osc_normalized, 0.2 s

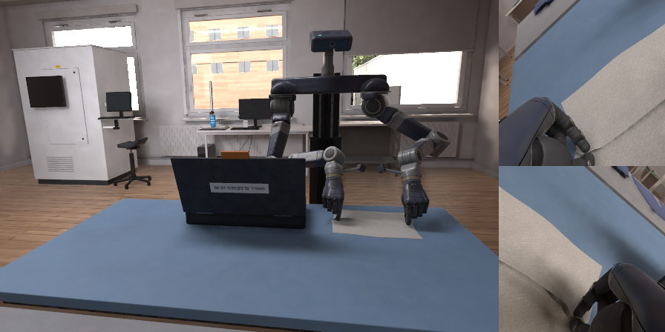R 491 26 13, 0 1 -100, 100 -6 0, 0, tips 16 40 122, 17 54 123, 6 45 63, -10 41 57, -22 41 51. L 511 266 13, 1 0 -100, -100 6 -1, 0, tips 16 -39 123, 17 -55 123, 7 -45 63, -10 -42 57, -22 -41 51. Base. Camera 1700 -74 470, -96 -18 -21, -18 98 -3

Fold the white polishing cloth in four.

[0.000, 0.000, 0.000, 0.000, 0.000, 0.000, 1.00, -0.001, 0.015, -0.003, -0.001, -0.008, -0.001, 0.000, 0.000, 0.000, -0.001, 0.013, -0.007, -0.004, 0.011, -0.003, -0.002, 0.000, -0.004, 0.000, 0.000, 0.000, 0.99, 0.005, -0.012, -0.006, 0.005, 0.013, -0.006, 0.000, 0.000, 0.000, -0.001, -0.007, -0.007, 0.000, 0.000, 0.000, 0.000, 0.000, 0.000]
